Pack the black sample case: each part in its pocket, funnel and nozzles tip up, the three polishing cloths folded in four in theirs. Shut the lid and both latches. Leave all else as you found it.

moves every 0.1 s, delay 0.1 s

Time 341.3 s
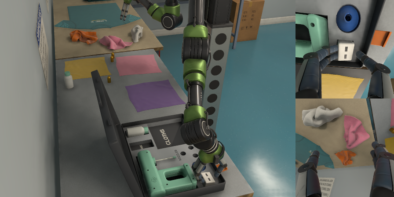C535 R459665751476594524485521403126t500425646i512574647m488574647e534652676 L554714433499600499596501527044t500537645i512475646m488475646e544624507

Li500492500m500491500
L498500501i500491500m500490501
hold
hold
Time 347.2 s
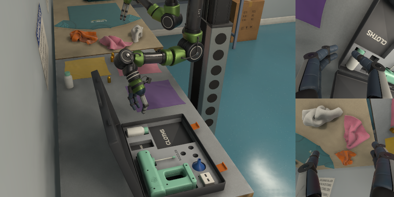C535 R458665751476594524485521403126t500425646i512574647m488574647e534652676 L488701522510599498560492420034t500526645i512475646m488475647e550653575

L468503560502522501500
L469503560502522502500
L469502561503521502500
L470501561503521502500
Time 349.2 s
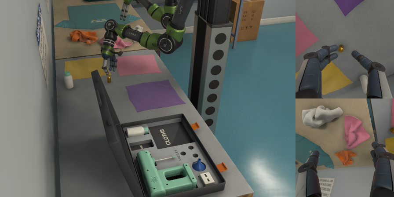C535 R458665751476594524485521403126t500425646i512574647m488574647e534652676 L444704615501600499458500409034t500526645i512475646m488475647e526648588

L498517508
L500516503
L501513501
L501509500
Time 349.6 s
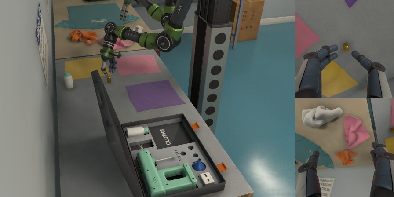C535 R458665751476594524485521403126t500425646i512574647m488574647e534652676 L443709619501600499454500411034t500526645i512475646m488475647e524648590

hold
hold
hold
hold
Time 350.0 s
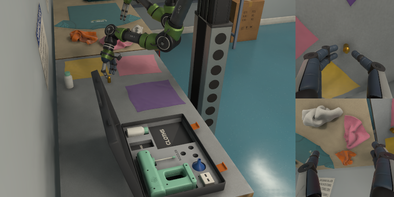C535 R458665751476594524485521403126t500425646i512574647m488574647e534652676 L443712620500600500454500411034t500526645i512475646m488475647e524648590

hold
hold
L501500498
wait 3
L501500498t500496500i500503500m500504500
L501501498t500498500i500501500m500503500
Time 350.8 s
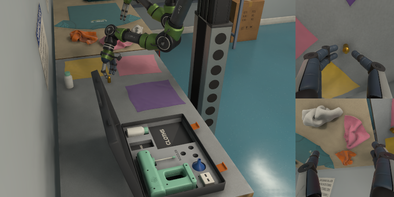C535 R458665751476594524485521403126t500425646i512574647m488574647e534652676 L443712619500600500454500411034t500526645i512475646m488475647e524648590

L500503497t500493498i500505499m500506498
L499504496t500499500i500501500m500502500
L499506496t500493498i500505499m500505499
L499506496t500501501i500501501m500499501
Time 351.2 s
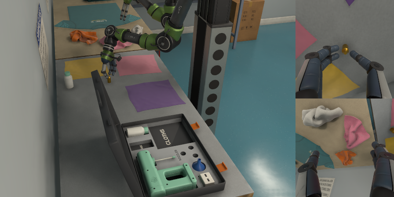C535 R458665751476594524485521403126t500425646i512574647m488574647e534652676 L442713619500600500454500411025t500521644i512478646m488480646e524648590

L499507497t500496499i500503499m500503499
L499508498t500503502i500499501m500498501
L500508498t500503501
L501508499
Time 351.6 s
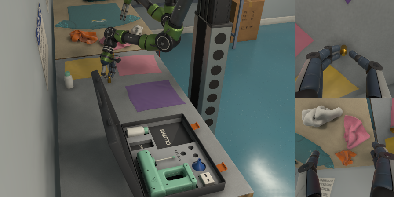C535 R458665751476594524485521403126t500425646i512574647m488574647e534652676 L442715618500600500454500411021t500519644i512480646m488481646e523647590

L501506499m500499500
hold
hold
hold
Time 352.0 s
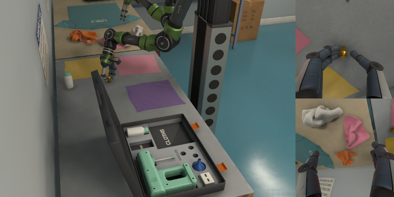C535 R458665751476594524485521403126t500425646i512574647m488574647e534652676 L442718618500600500454500411026t500522645i512479647m488479647e523647590

L501500499501500500500
hold
hold
hold
